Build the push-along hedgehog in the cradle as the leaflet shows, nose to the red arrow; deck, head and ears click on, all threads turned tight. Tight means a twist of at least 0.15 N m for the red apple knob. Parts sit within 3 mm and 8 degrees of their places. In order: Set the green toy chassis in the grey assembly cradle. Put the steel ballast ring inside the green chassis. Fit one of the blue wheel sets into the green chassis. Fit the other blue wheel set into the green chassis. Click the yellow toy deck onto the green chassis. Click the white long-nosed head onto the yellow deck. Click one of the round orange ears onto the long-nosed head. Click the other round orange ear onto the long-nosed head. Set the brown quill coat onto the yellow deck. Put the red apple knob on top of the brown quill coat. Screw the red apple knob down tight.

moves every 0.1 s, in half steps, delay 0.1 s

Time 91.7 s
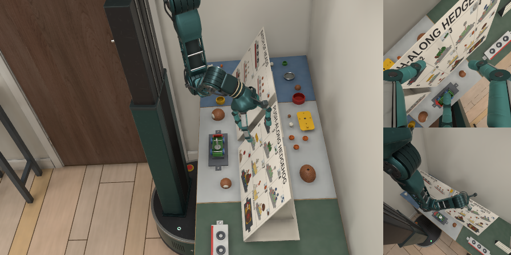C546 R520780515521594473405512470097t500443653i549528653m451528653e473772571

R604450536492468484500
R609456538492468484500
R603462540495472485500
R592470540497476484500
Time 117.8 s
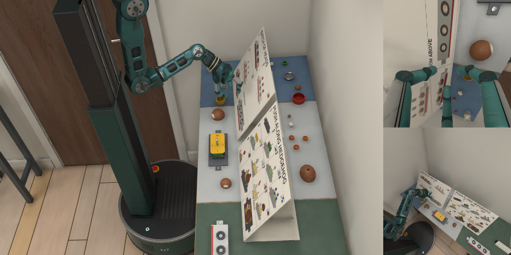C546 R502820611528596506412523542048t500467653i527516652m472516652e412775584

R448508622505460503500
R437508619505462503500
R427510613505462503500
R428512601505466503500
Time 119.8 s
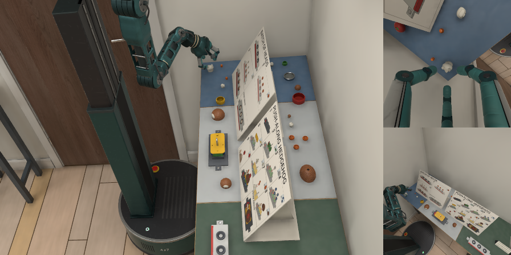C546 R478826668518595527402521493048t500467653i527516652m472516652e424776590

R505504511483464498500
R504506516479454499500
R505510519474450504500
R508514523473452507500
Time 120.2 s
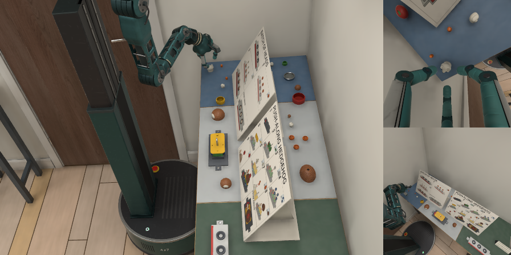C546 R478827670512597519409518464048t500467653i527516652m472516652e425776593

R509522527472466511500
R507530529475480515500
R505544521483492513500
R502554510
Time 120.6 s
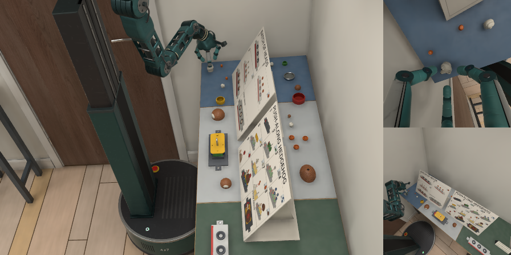C546 R479832675501600502418502443048t500467653i527516652m472516652e432774604

R500554500
R500542498
R500524498
hold
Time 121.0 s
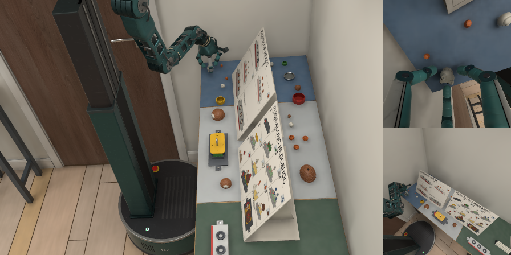C546 R480842675500600500418500443048t500467653i527516652m472516652e434773608

hold
hold
hold
Rt500503500i498499500m502499500
Rt500505500i496498500m504498500
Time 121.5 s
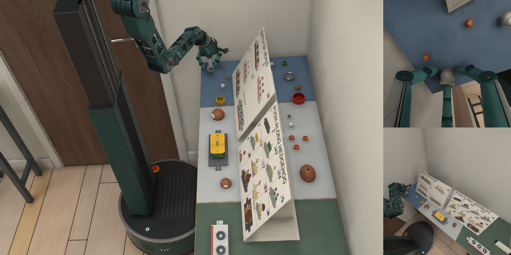C546 R480843675500600500418500443048t500467653i527516652m472516652e434773608

Rt500505500
Rt500505500i496498500m504498500
Rt500505500i496498500m504498500
Rt500505500i496498500m504498500
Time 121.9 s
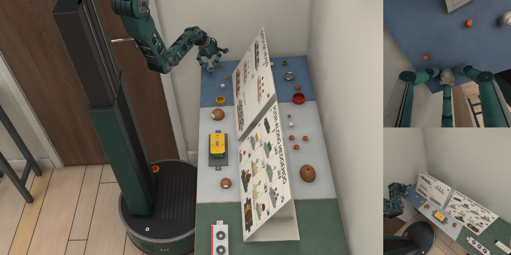C546 R480843675500600500418500443038t500473653i524514652m476514652e434773608

Rt500505500i496498500m504498500
Rt500505500i496498500m504498500
Rt500505500i496498500m504497500
Rt500501500i499500500m501499500
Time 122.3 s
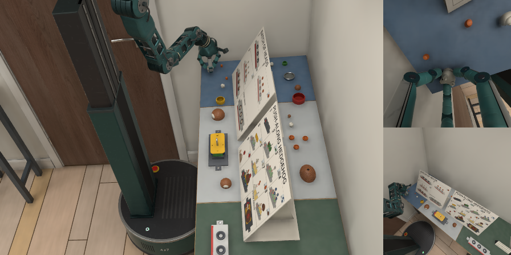C546 R480843675500600500418500443028t500479653i520511652m480512653e434773608

Rt500506497i492496496m508495496
Rt500512494i485492492m515491492
R500498500t500515492i481489489m519489489
R500484500500504498500
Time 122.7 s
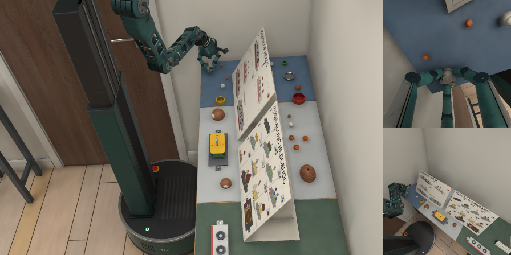C546 R480843675500600500418500443024t500481652i518510652m481511652e434773608

R500470498503512497500
R499462490515526492500t500513494i483490491
R498464482528538487500
R497468470539546482500
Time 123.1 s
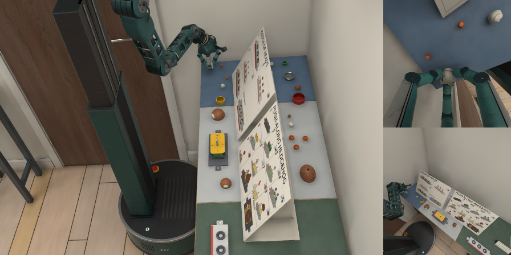C546 R480837674504600507411507454023t500481652i518510651m482511652e432774605

R497470464547550480500
R497472455551554481500
R498474453554556486500
R500478451552560493500
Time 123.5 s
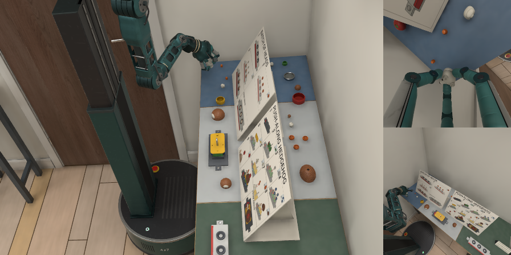C546 R480830667524591534404528495023t500481652i518510651m482511652e423776589

R501480448550562502500
R501480446546564511500
R500482444542566518500
R503482446535568526500
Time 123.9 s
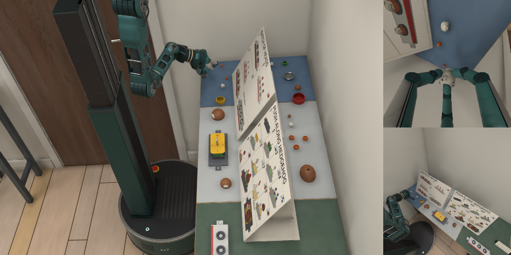C546 R480825656541577549412518545023t500481652i518510651m482511652e418775576

R508484449531568531500
R514486457531568533500
R522488466531566531500
R527488468533566531500
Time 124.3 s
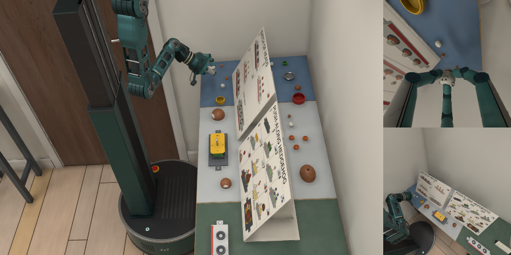C546 R482822646547575546444486581023t500481652i518510651m482511652e417775574

R527490468533566531500
R529490468534568529500
R529490466534568527500
R528490464534566527500
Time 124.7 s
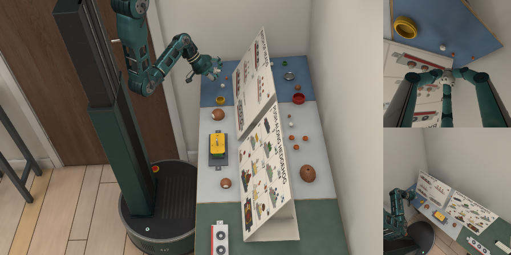C546 R488820639552575540492458590023t500481652i518510651m482511652e417775580

R527492460535566526500
R527492458537568524500
R526492456534568522500
R526494454536568520500
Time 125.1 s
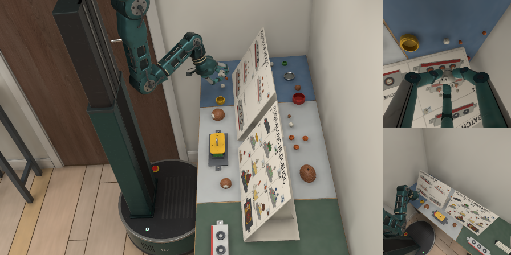C546 R494818631556576533541439568023t500481652i518510651m482511652e417776584

R525494452535568518500
R523496451537568517500
R522494449539568517500
R521496445539568515500
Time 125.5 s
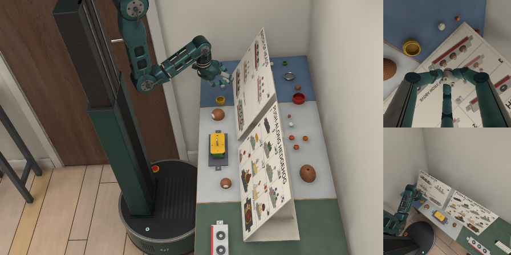C546 R499817621560576525573435522023t500481652i518510651m482511652e417776586

R519496444538568513500
R516498442538568511500
R514498441539568509500
R512498439539568507500
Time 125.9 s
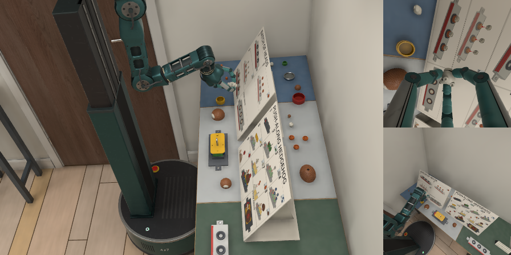C546 R503816609563576515576444467023t500481652i518510651m482511652e416776588

R510498440541570506500
R509498438540570504500
R507500436540570502500
R502500435539568500500
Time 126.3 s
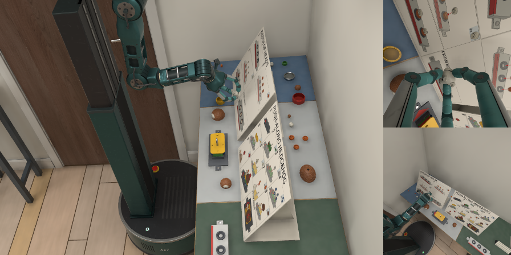C546 R505816596565576506549463421023t500481652i518510651m482511652e413776591

R500500436539568500500
R496500435539570498500
R494502435539570498500
R492502436537570501500
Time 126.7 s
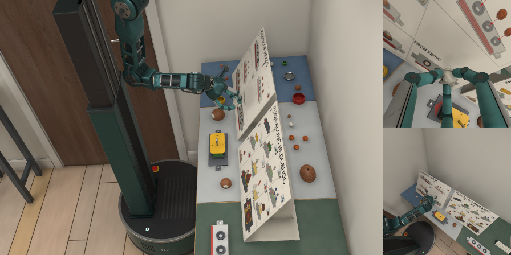C546 R505816582565576495504490401023t500481652i518510651m482511652e409775595

R492502436536570505500
R491502438536570512500
R489504441537568517500
R488504445535566524500
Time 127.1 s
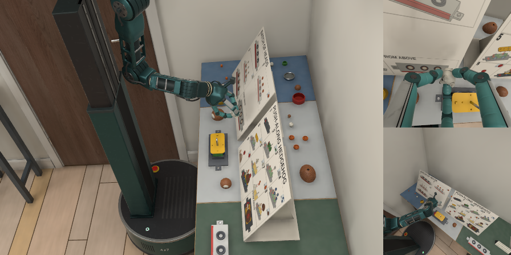C546 R503817569555582486455515412023t500481652i518510651m482511652e409774599

R485506450534564531500
R473506459534562535500
R459508469531562540500
R441512488527558541500
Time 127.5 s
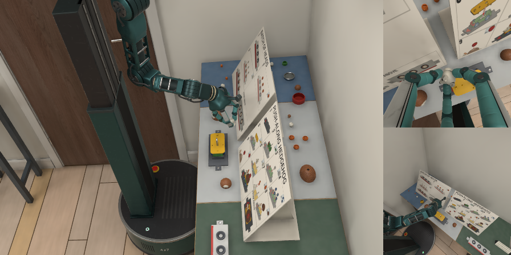C546 R498819559529595489418518446023t500481652i518510651m482511652e414775596

R432514501524554539500
R444520506518546529500
R467526506511536518500
R484538504504520509500
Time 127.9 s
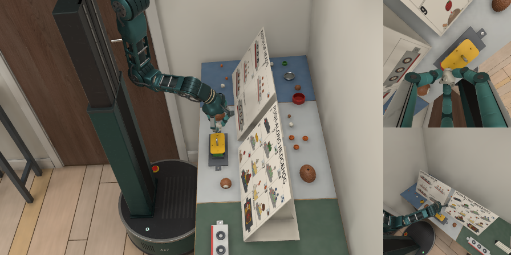C546 R485822559503600499402503480023t500481652i518510651m482511652e415776595

R494542501
R500530500
R500510500500500500500
R500500500m519491490
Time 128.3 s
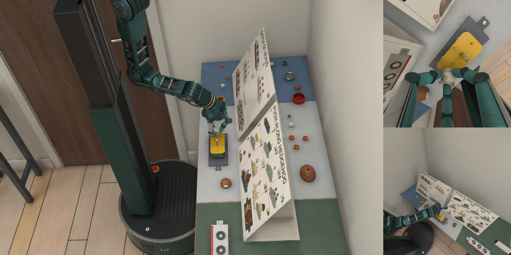C546 R484829559500600500401500486023t500481652i518510651m482511652e414775596

Rm519491490
Rm519491490
Rm519491490
Rm519491490
Rm519491490
Rm519491490
Rm519491490
Rm519491490
Rm519491490
Rm519491490
R502500500502496500500m519491490
R502500500504492501500m519491490
R502500501504490501500m519491490
